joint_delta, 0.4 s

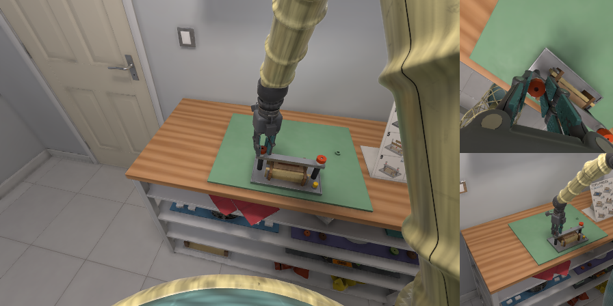R joints 147 -14 5 112 16 -35 167, 681 -88 136, 1 1 -100, 20 -98 0, 28. Torso joints 648. Base. Camera 132 4 640, 71 3 -70, 5 -100 0

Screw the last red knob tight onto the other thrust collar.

R501497498500506498512499 B500500500
